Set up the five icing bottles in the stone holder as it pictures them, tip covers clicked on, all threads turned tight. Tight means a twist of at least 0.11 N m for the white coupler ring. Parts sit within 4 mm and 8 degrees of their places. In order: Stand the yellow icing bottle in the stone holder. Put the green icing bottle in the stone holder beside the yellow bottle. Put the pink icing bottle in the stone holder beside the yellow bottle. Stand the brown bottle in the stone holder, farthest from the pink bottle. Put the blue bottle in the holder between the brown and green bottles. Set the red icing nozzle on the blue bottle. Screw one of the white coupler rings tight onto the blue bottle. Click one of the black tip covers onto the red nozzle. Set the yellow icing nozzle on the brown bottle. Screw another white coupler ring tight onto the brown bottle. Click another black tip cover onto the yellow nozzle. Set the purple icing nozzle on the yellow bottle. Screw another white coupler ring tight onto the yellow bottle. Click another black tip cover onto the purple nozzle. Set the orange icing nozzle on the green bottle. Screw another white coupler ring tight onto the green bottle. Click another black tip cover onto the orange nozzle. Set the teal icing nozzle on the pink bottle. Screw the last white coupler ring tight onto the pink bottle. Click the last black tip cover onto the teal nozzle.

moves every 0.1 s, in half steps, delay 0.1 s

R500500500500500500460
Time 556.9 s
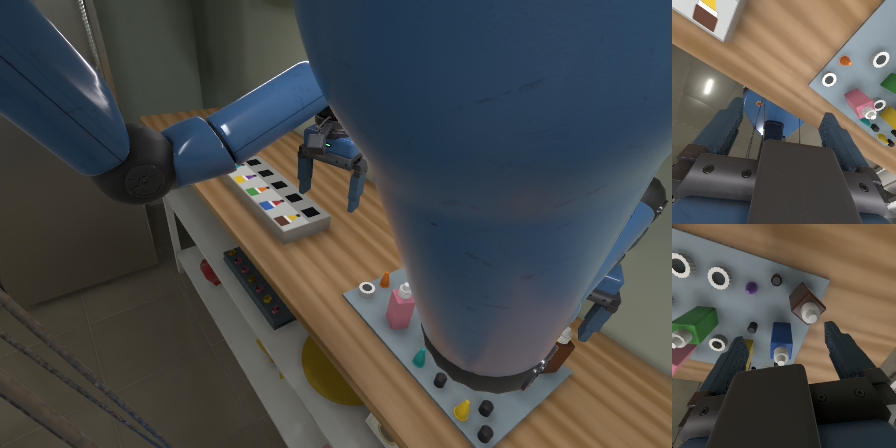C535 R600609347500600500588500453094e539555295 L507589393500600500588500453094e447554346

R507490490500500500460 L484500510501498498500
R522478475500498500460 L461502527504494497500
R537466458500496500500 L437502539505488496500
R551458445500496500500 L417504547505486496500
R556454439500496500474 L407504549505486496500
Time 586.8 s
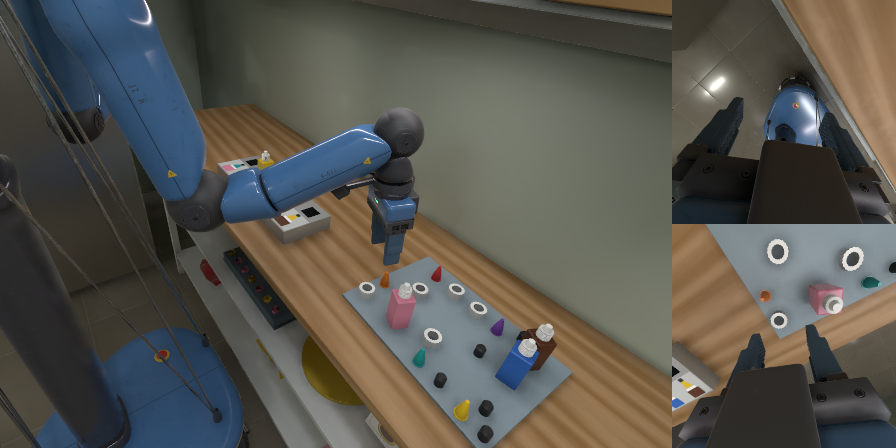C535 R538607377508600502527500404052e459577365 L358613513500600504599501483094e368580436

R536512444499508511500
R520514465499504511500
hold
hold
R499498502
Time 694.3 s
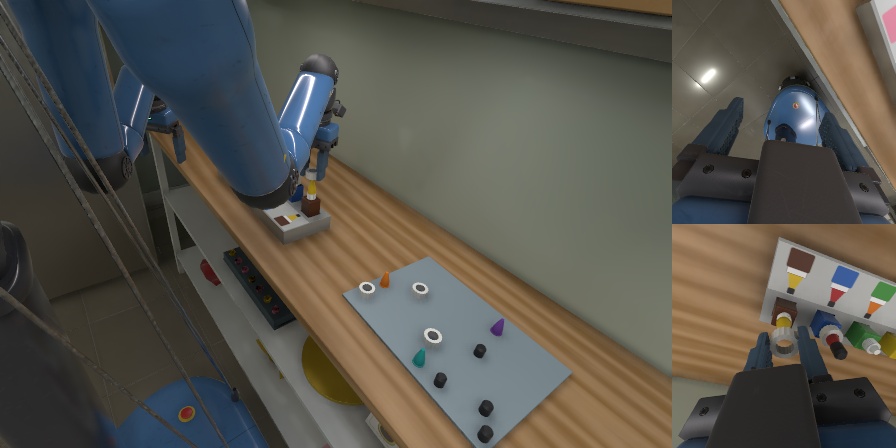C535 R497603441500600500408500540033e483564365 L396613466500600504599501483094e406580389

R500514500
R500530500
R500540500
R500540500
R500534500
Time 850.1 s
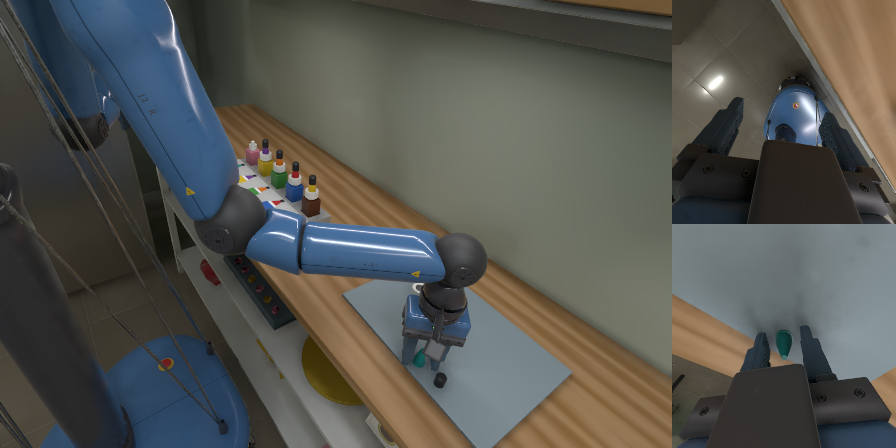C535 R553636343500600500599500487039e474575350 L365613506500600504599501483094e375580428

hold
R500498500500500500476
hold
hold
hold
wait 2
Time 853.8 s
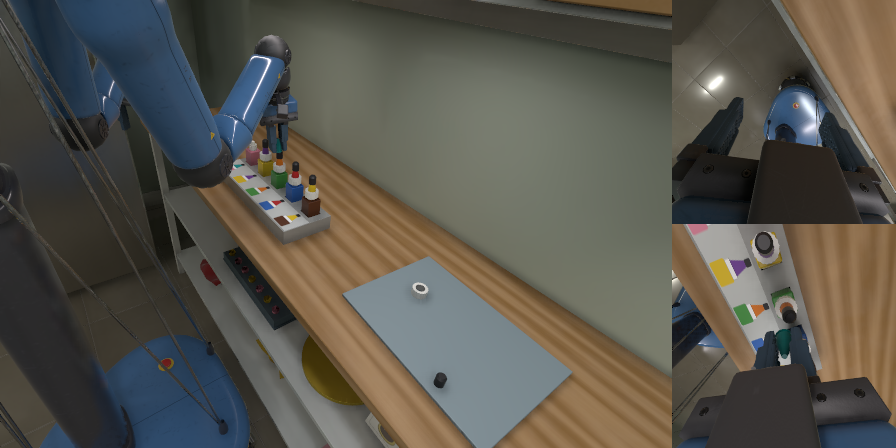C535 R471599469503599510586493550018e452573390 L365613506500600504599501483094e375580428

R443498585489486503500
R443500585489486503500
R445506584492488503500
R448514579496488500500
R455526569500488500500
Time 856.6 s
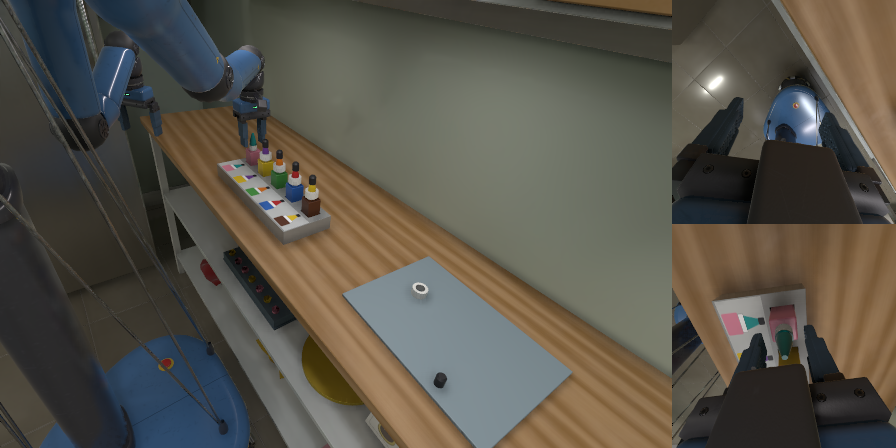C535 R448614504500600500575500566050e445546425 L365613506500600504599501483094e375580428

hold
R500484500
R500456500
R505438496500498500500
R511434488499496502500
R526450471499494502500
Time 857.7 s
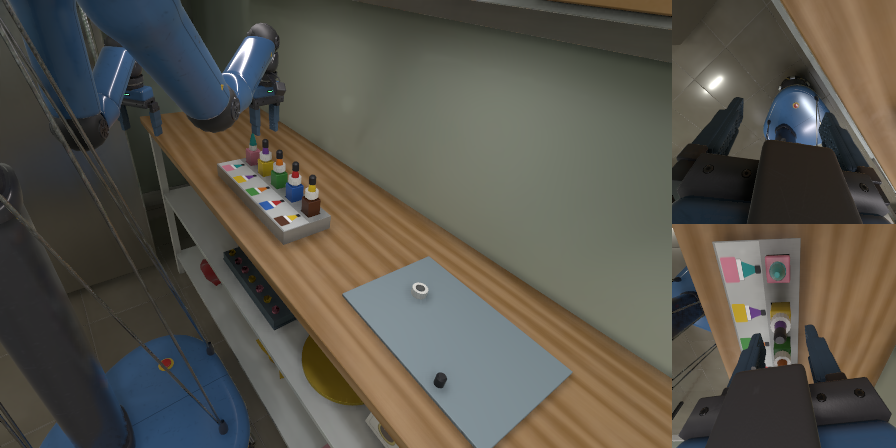C535 R462598490500600500568500574050e450558413 L365613506500600504599501483094e375580428

R570502426508486497500
R572500427510486494500
R573500425508486493500
R573500425508486493500
R572500427506486492500
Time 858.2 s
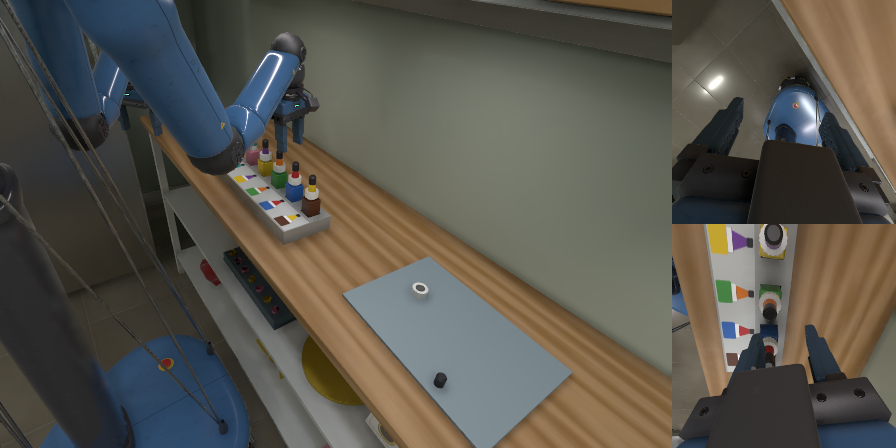C535 R482598469503600509557491582050e456570394 L365613506500600504599501483094e375580428

R572500427504486493500
R572500427502486492500
R573502425499486493500
R571504424497486494500
R571510424494486495500
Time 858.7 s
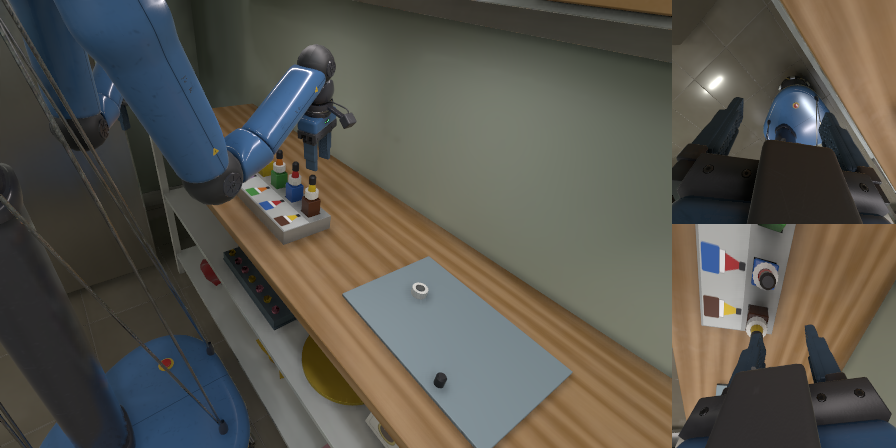C535 R502598449508599514544484588050e459575380 L365613506500600504599501483094e375580428

R570516426493486496500
R568524425491486500500
R566530424490486502500
R565534426489486503500
R564536427488486505500
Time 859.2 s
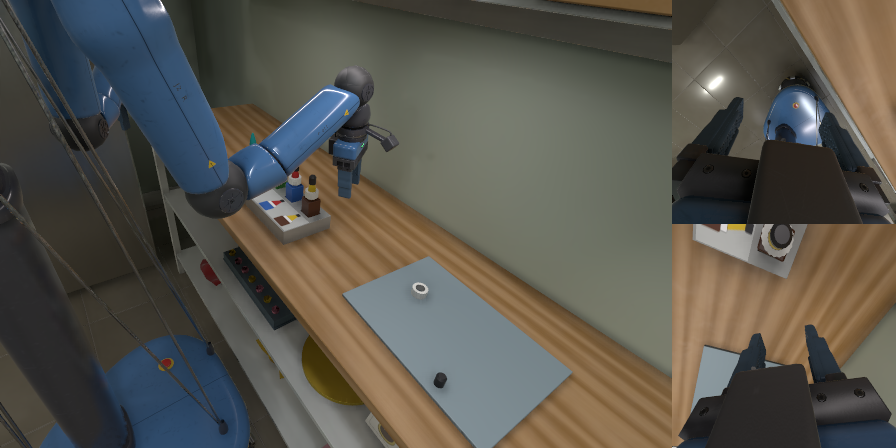C535 R521604428507599508531490594050e463576373 L365613506500600504599501483094e375580428

R564536427489486508500
R564536429492486507500
R564536429495486504500
R564536427496486503500
R566536428498486499500
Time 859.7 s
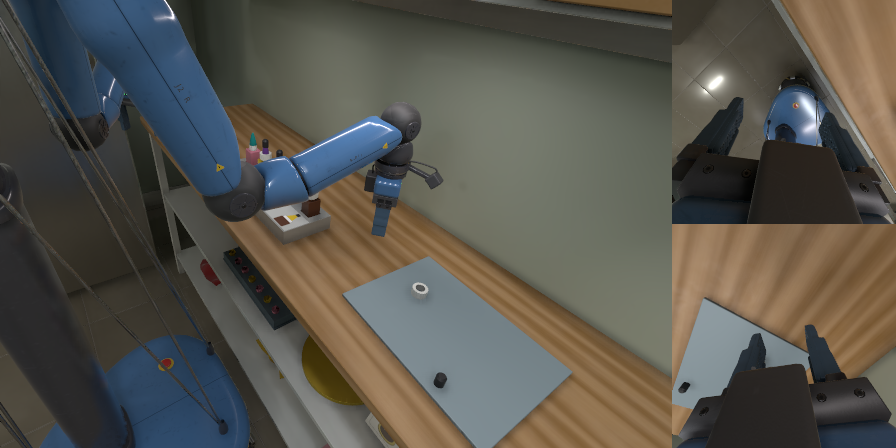C535 R539614407500600501518499598050e471574369 L365613506500600504599501483094e375580428

R565536430498486499500
R564536432500486500500
R557532437501488498500
R545524451499490497500
R529514470
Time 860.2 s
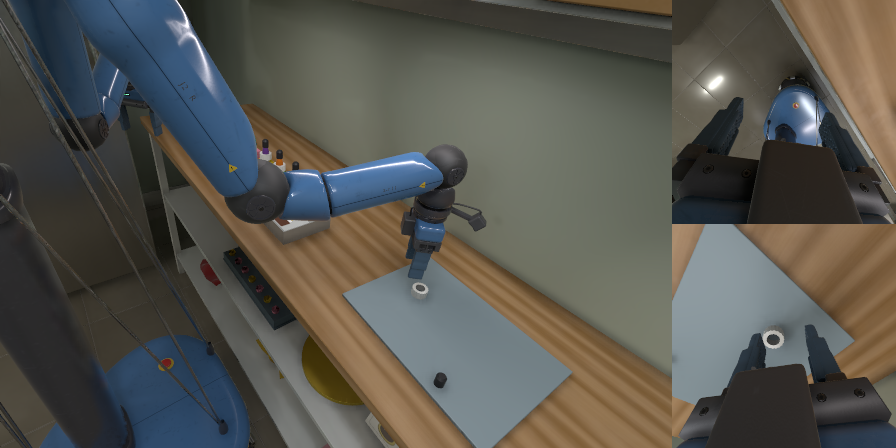C535 R557624388499600500505500600050e481571365 L365613506500600504599501483094e375580428

R513504489
R501500498
hold
hold
hold
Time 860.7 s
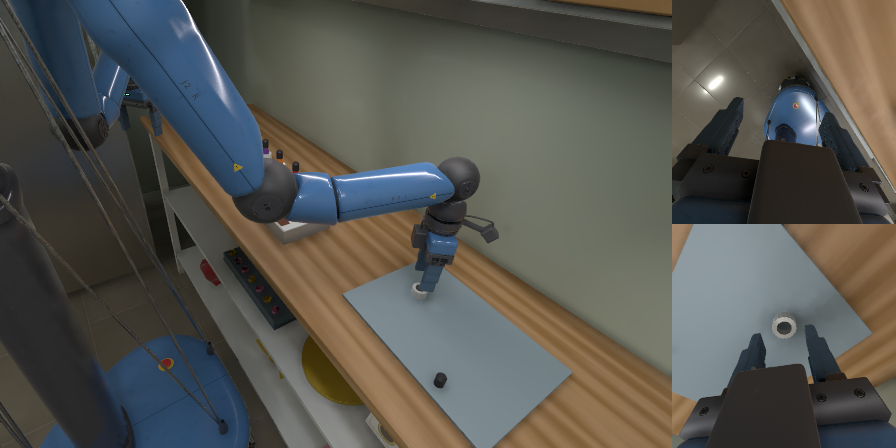C535 R560626384500600500503500600050e483570364 L365613506500600504599501483094e375580428

R500514500
R499530502
R499538502
R498538499
R498528499
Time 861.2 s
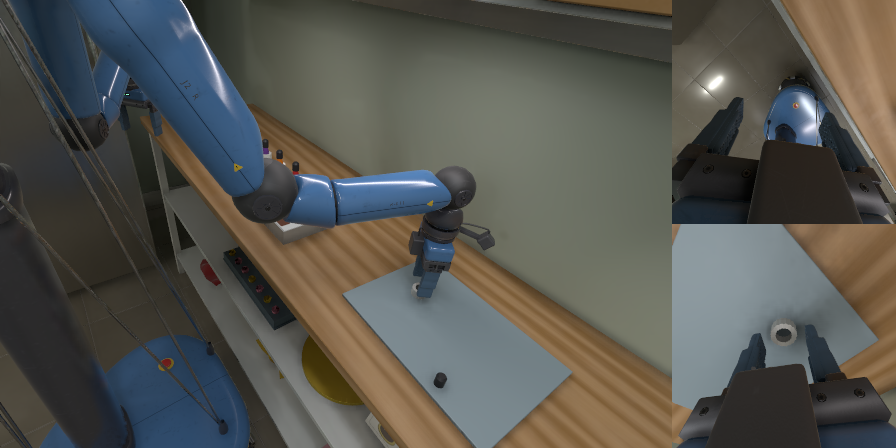C535 R560632385500600500503500600050e483570364 L365613506500600504599501483094e375580428

R500518500
hold
R500502500
hold
hold
R500498500500498500479
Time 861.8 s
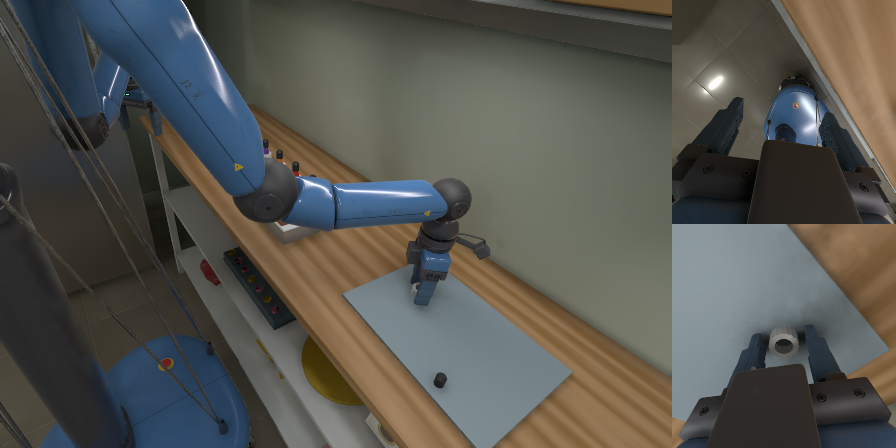C535 R560637385500600500503500600050e483570364 L365613506500600504599501483094e375580428

hold
hold
hold
hold
hold
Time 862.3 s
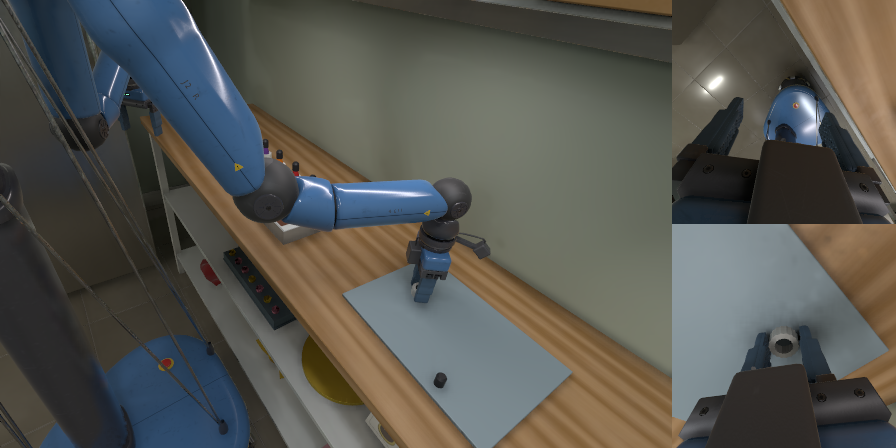C535 R560636385500600500502500600033e483570364 L365613506500600504599501483094e375580428

R496498503
R481486519500494500493
R462474539500488500504
R447462556500482500500
R437454566500478500500
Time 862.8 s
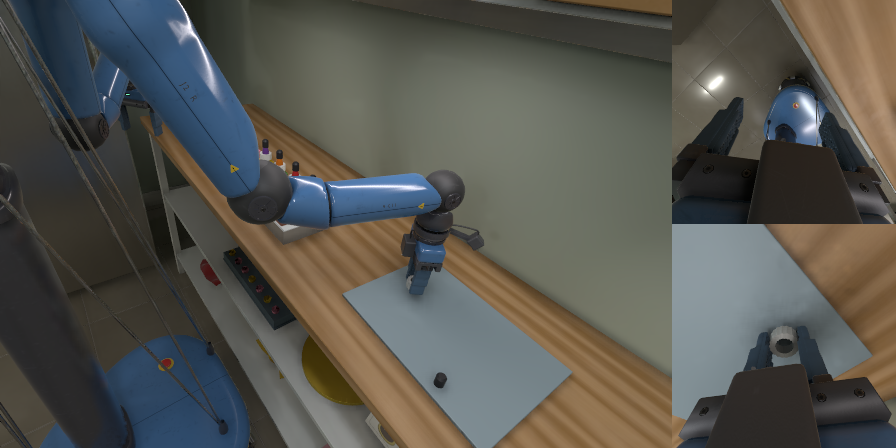C535 R556634389500600500498500600033e480572365 L365613505500600504599501483094e375580428

R434452572502476501500
R434454572501476503500
R435454570499476502500
R435452570500476500500
R435452570503476499500
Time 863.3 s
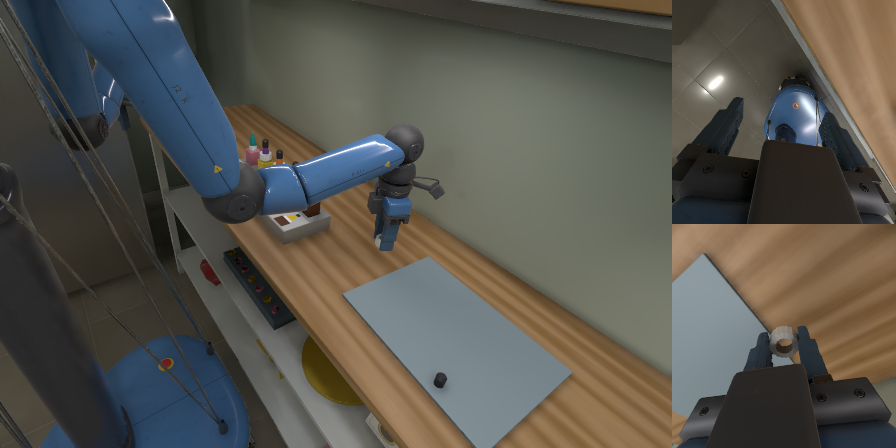C535 R538621408501600500476501597033e469575369 L365613506500600504599501483094e375580428

R434452572505476496500
R436452573508476493500
R437452573509476491500
R437454573509476491500
R435456574510476494500
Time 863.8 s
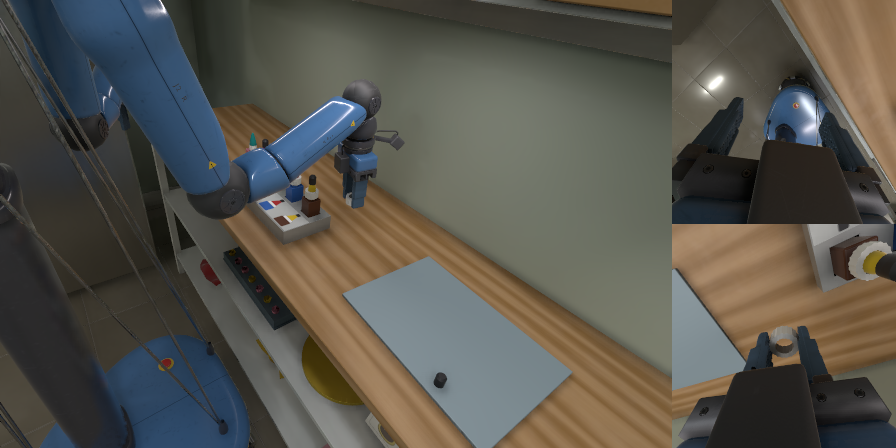C535 R520607428506600505454498589033e462576373 L365613506500600504599501483094e375580428

R432466575508476497500
R431478577505476498500
R427490580500476500500
R426498579498476504500
R426500579496476503500
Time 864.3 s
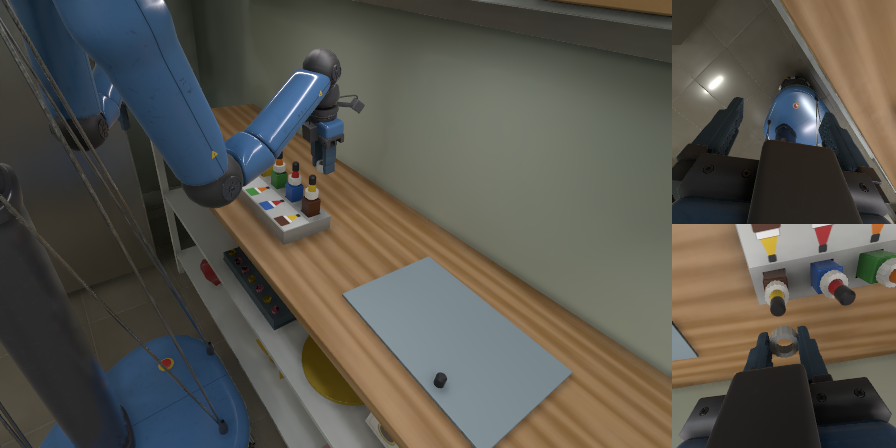C535 R501599449508599512435496576033e458575380 L365613506500600504599501483094e375580428

R427500577496476503500
R425500576494476503500
R425500576491476504500
R426498574488478505500
R427498575489478503500
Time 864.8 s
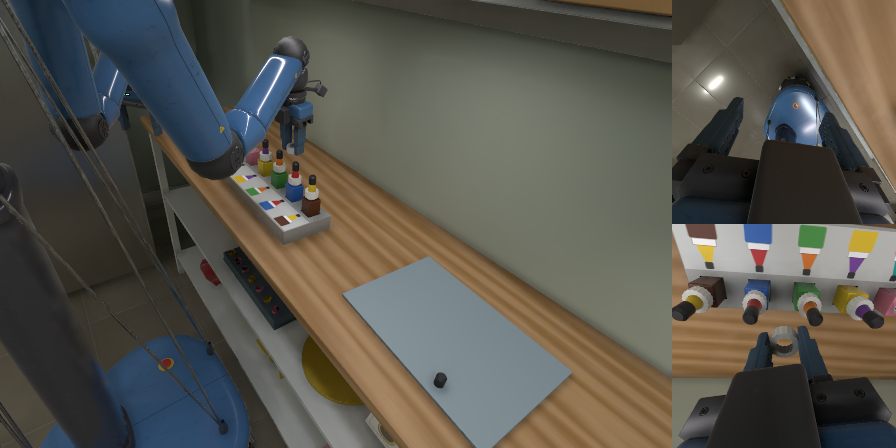C535 R480600470503600506419499559033e455569395 L365613506500600504599501483094e375580428

R427498577494476503500
R427500577496476503500
R427500577499476502500
R429500576500476500500
R439508565502480501500
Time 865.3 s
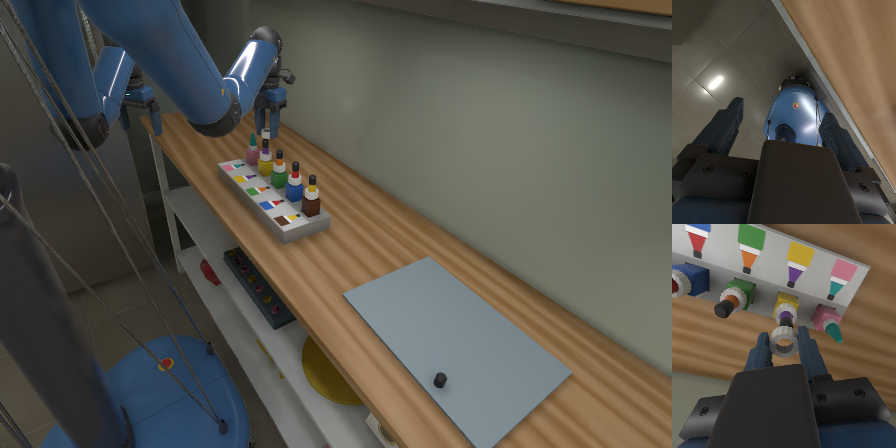C535 R460600492500600499408500539033e450557414 L365613506500600504599501483094e375580428

R451514551502484501500
R469514534502490501500
R484508519503494499500
R494504508
hold
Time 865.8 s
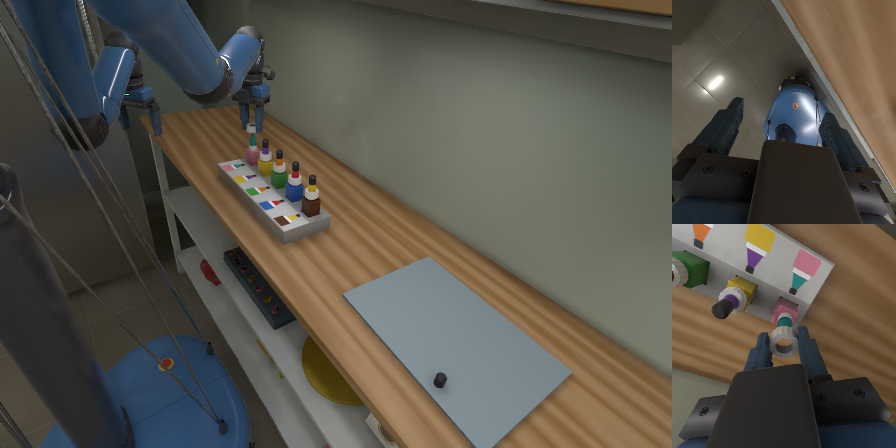C535 R448603504500600500404500526033e445547424 L365613506500600504599501483094e375580428

hold
hold
R503514499
R503528499
R503538499
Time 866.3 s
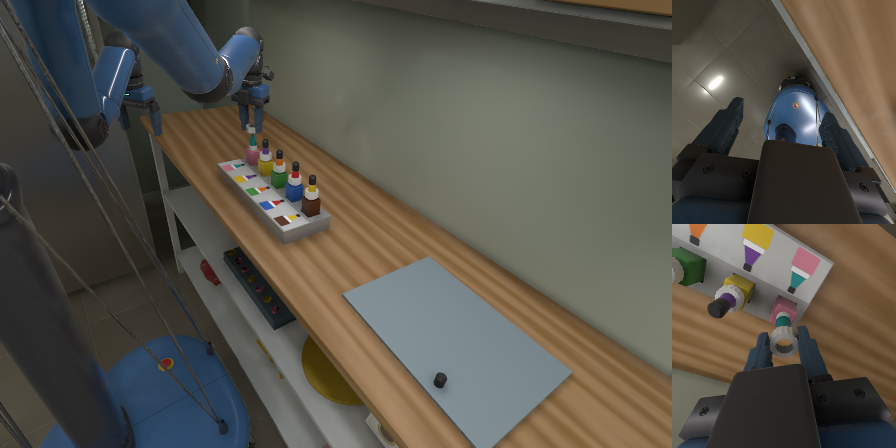C535 R448604504500600500403500526033e445547424 L365613506500600504599501483094e375580428

R500540500
R500534500
R500524500
R500514500
R500508500500506500500
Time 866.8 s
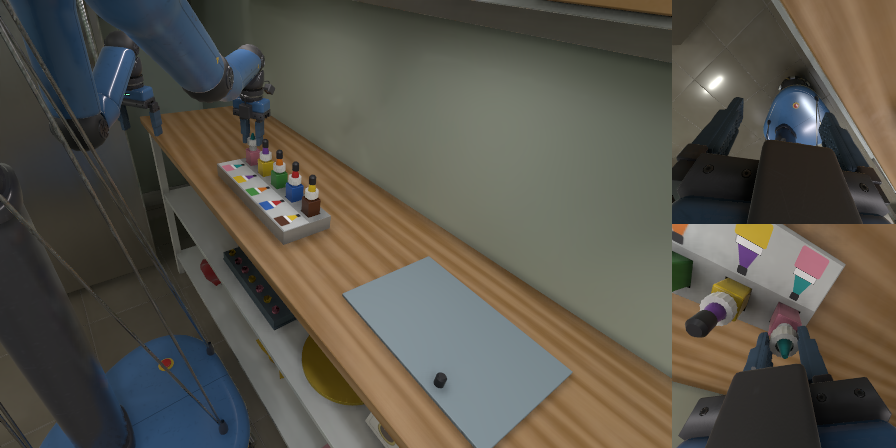C535 R448614504500600500403500526033e445546425 L365613506500600504599501483094e375580428

R500506500500542500500
R500506500500582500500
R501506498499602502500
R501506498499606502500
R503506499500604500500
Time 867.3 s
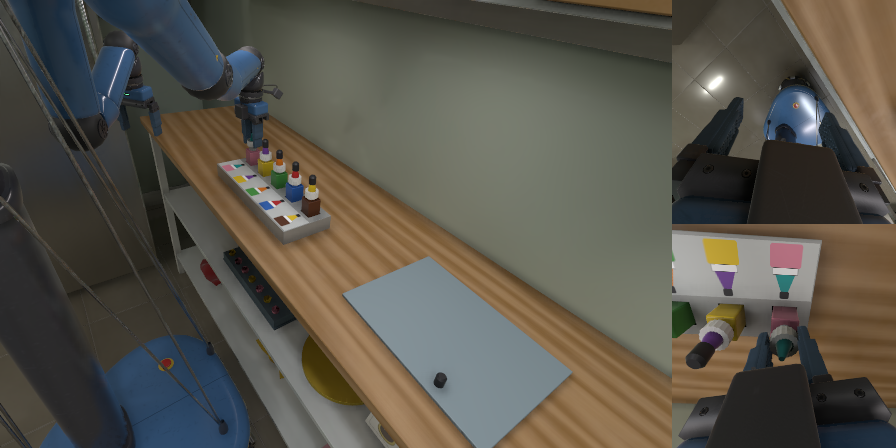C535 R448614504500600500428500569034e445546425 L365613505500600504599501483094e375580428

R501504498500604500500
R501504498500606500500
R501504498500604500500
R501504498500604500500
R501504498500604500500
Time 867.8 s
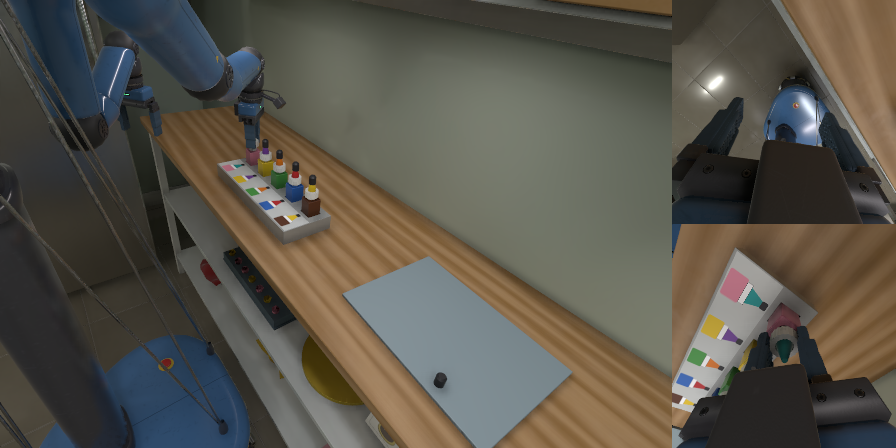C535 R448615504500600500517500599032e445546425 L365613505500600504599501483094e375580428

R503504499500604500500
R503504499500604500500
R503504499500604500500
R501504498500602500500
R501504498500602500500
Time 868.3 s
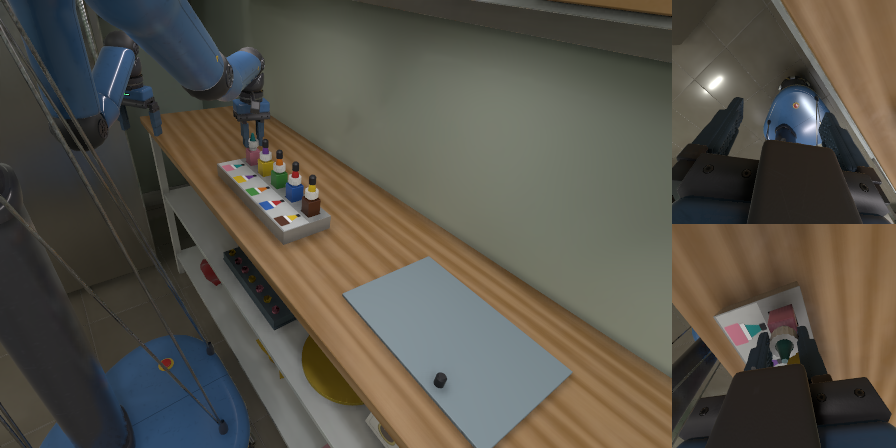C535 R448615504500600500591500541032e445546425 L365613505500600504599501483094e375580428

R503504499500604500500
R503504499500604500500
R503504499500604500500
R501504498500604500500
R501504498500604500500
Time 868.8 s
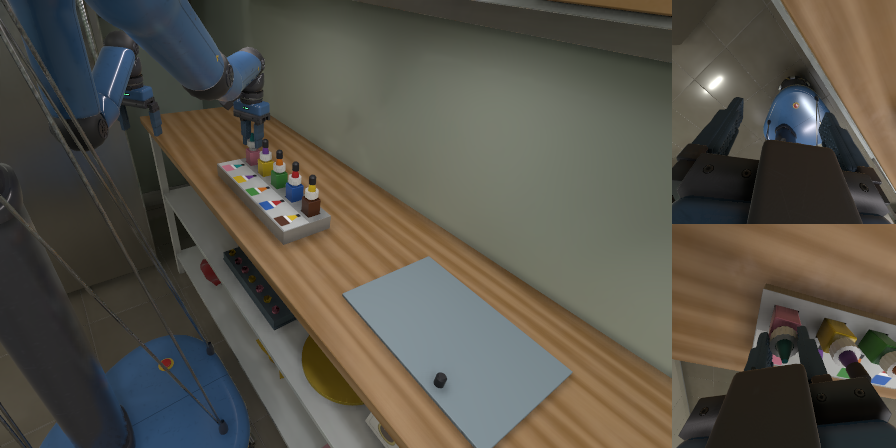C535 R448615504500600500585500448032e445546425 L365613505500600504599501483094e375580428

R503504499500604500500
R503504499500604500500
R503504499500604500500
R501504498500602500500
R501504498498604499500
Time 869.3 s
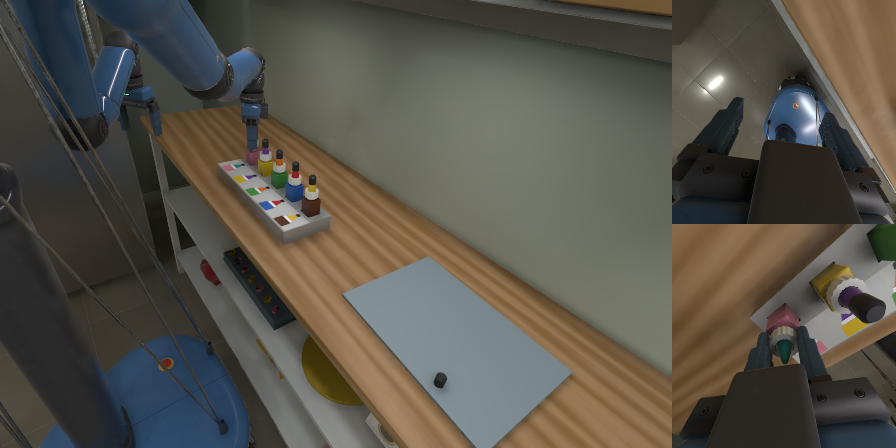C535 R448615504500600500505500400032e445546425 L365613505500600504599501483094e375580428

R503504499498604499500
R503504499500604500500
R501504498500604500500
R501504498498602499500
R501504498498596499500
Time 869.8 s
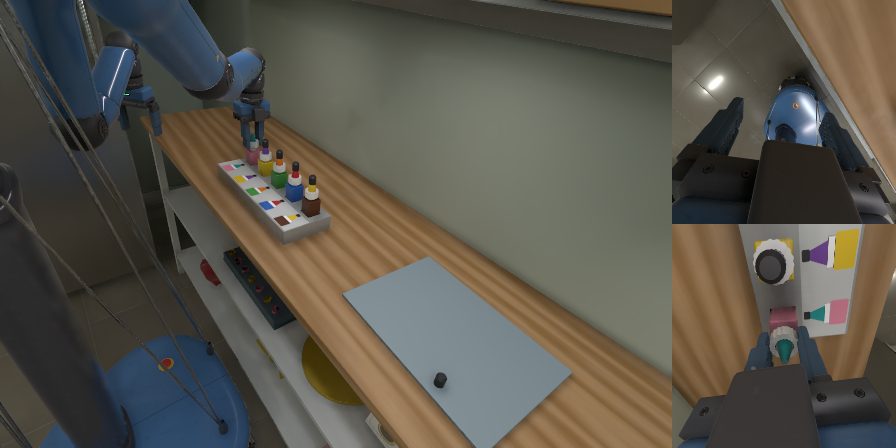C535 R448615504499600500420500440032e445546425 L365613505500600504599501483094e375580428

R501504498500560500500
R501504498500522500500
hold
hold
R501504498500500500510
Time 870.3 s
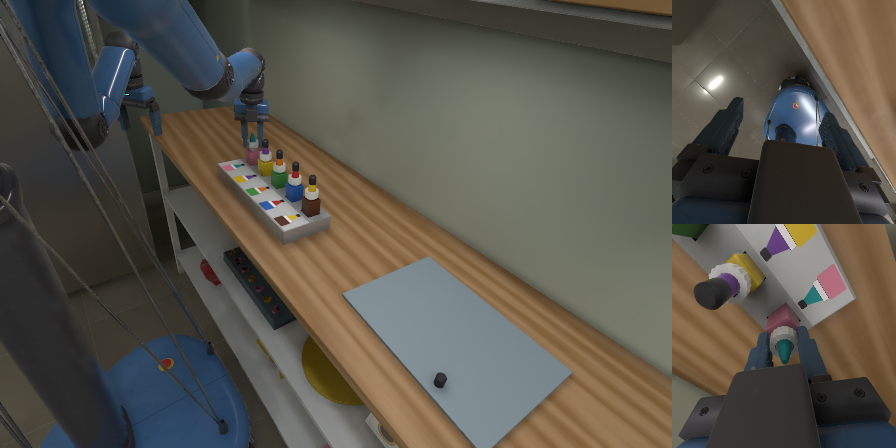C535 R448615504500600500402500482032e445546425 L365613505500600504599501483094e375580428

R501504498500500500508
hold
hold
hold
R502500501
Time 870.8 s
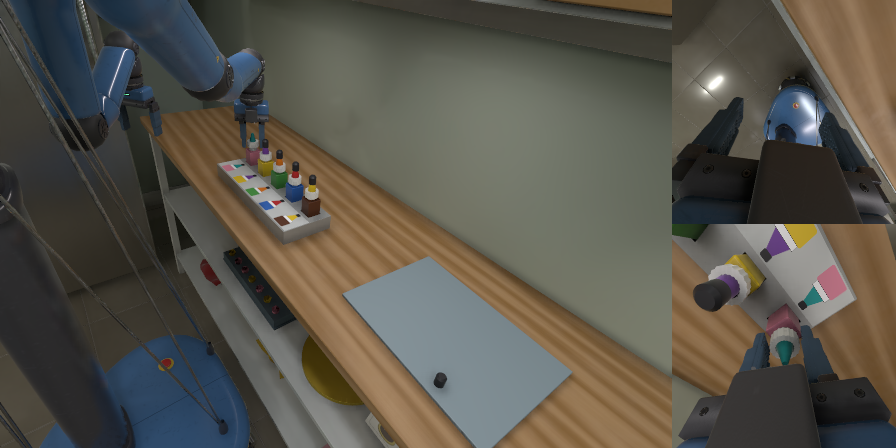C535 R448616504500600500402500482040e445546425 L365613506500600504599501483094e375580428

R500498500500492500500
R500498500500454500500
R500498500500414500500
R500498500500396500500
R500500500500392500500
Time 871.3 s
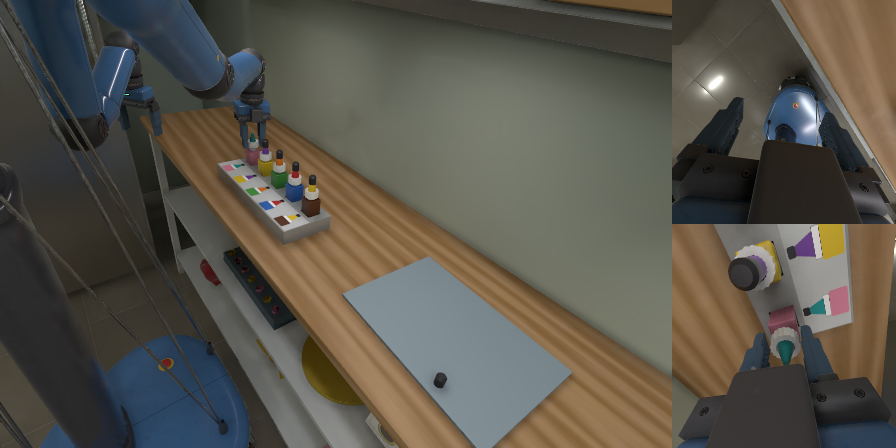C535 R448615504500600500419500441040e445545425 L365613506500600504599501483094e375580428

R500500500500390500500
R500500500500390500500
R498498499500390500500
R498498499500390500500
R501500498500390500500
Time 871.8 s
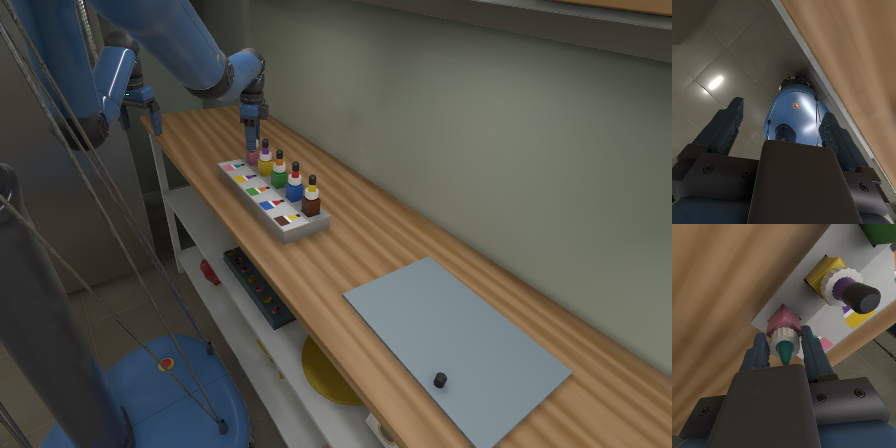C535 R448615504500600500510500401040e445545426 L365613506500600504599501483094e375580428

R501500498500392500500
R500498500500392500500
R500498500500390500500
R500500500500390500500
R500500500500392500500
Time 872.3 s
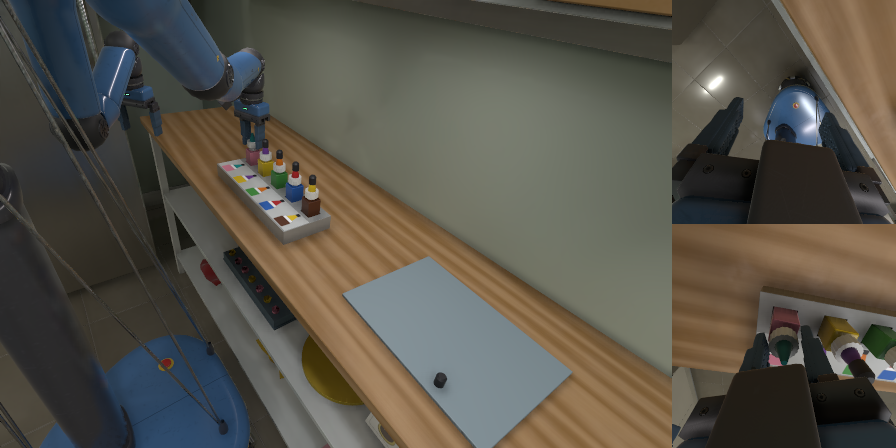C535 R448615504500600500591500459040e445546425 L365613506500600504599501483094e375580428

R500498500500392500500
R500498500500390500500
R501500498500390500500
R500500500500392500500
R498498499500392500500
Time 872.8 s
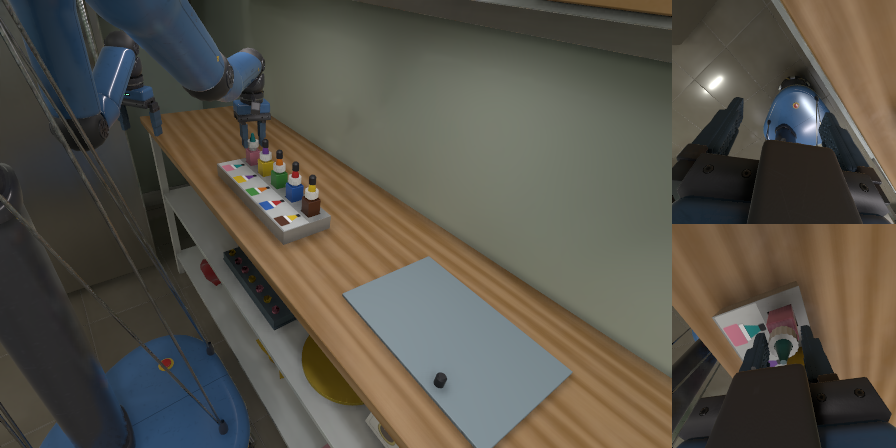C535 R448615504500600500582500558040e445546425 L365613506500600504599501483094e375580428

R498498499500390500500
R500500500500390500500
R500498500500398500500
R500498500500438500500
R500500500500478500500
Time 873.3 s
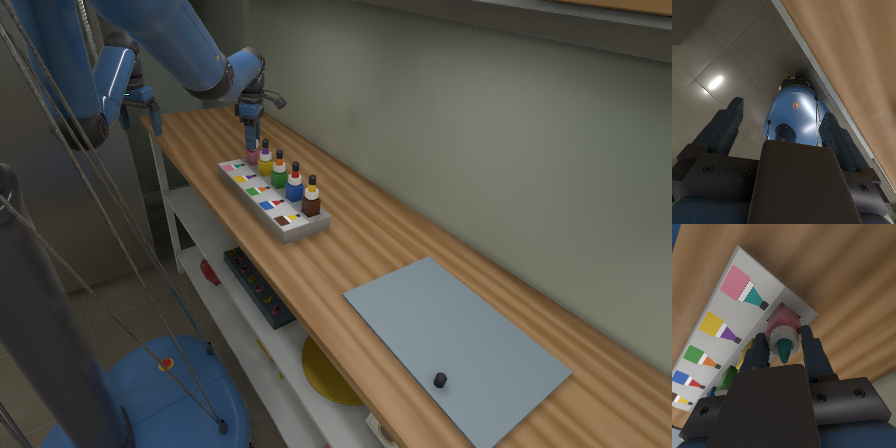C535 R448615504500600500498500600040e445546425 L365613506500600504599501483094e375580428

hold
hold
R501500498500502500488
hold
hold
hold
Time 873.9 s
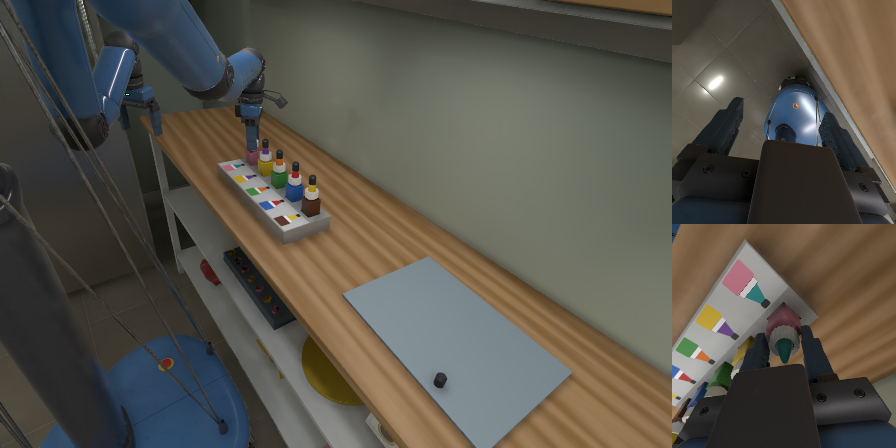C535 R448615504500600500494500600040e445546425 L365613506500600504599501483094e375580428

hold
hold
R500500500500508500500
R500500500500546500494
R500500500500586500500
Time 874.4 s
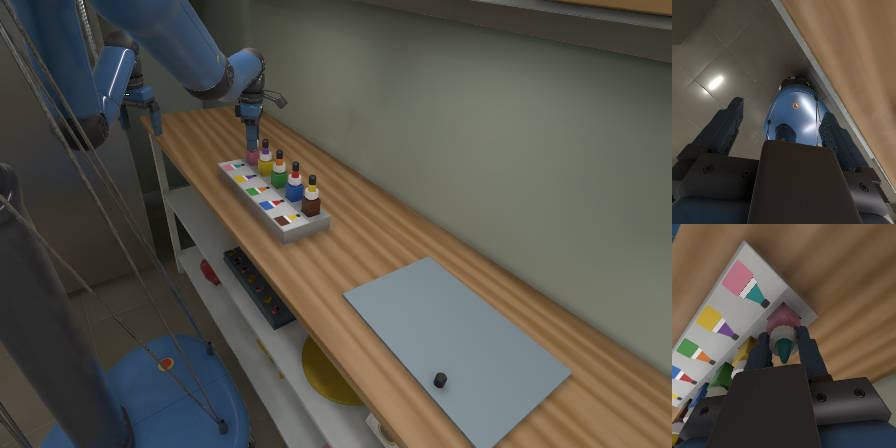C535 R448615504500600500497500600033e445546425 L365613506500600504599501483094e375580428

R500500500500604500500
R500500500500610500500
R500500500500610500500
R500500500501608498500
R500500500501608498500
